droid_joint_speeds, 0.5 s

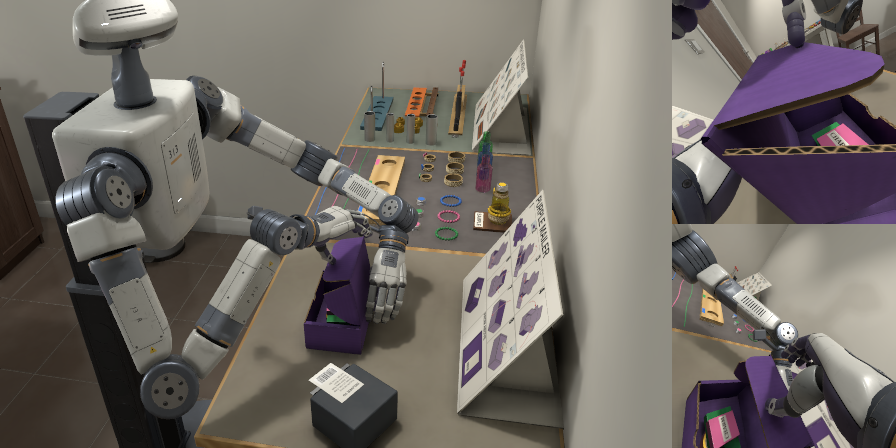R joints 24 25 -35 131 41 -64 4, 446 19 1028, 26 39 -88, 50 73 47, 69, tips 15 5 124, 21 89 126, 4 89 125, -12 89 122, -27 89 109. L joints 47 27 -59 82 98 -60 -51, 509 1 872, -15 -28 -95, -9 96 -26, 40, tips 15 -19 124, 21 -74 125, 4 -74 125, -12 -75 122, -27 -77 110. Torso joints 741. Base. Camera 675 -1061 1765, -19 83 -53, 98 20 -3

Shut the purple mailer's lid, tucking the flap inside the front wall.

[-0.32, 0.08, -0.09, -0.01, -0.18, 0.28, -0.10, 0.26, 0.000, 0.000, 0.000, 0.000, 0.000, 0.000, 0.000, 0.000, 0.000, 0.000, 0.000, 0.000, 0.000, 0.000, 0.000, 0.00, -0.01, 0.00, -0.02, 0.01, -0.01, -0.01, 0.58, 0.000, 0.000, 0.000, 0.000, 0.000, 0.000, 0.000, 0.000, 0.000, 0.000, 0.000, 0.000, 0.000, 0.000, 0.000, 0.000, 0.000, 0.000, 0.000]
